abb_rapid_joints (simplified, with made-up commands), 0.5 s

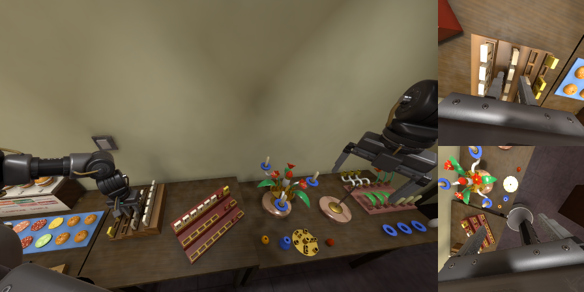R joints 143 37 -128 118 -68 34 -159, 449 -290 467, 0 0 -100, -59 -80 0, 110. L joints 87 71 -117 113 -63 -12 -30, 371 473 135, 0 0 -100, -36 93 0, 31. Torso joints 917. Camera 133 19 775, 76 17 -62, 22 -97 0
T_ROB_R: MoveAbsJ [142.7,36.7,-128.3,118.4,-68.1,34.0,-159.2], v10, fine, tool0;
T_ROB_R: g_MoveTo 110.0;
T_ROB_L: MoveAbsJ [86.7,71.1,-116.6,113.0,-62.9,-12.2,-29.5], v10, fine, tool0;
T_ROB_L: g_MoveTo 31.5;
Set_torso [916.5];

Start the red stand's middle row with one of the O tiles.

T_ROB_L: MoveAbsJ [80.9,68.8,-117.3,108.7,-56.6,-14.2,-32.1], v80, fine, tool0;
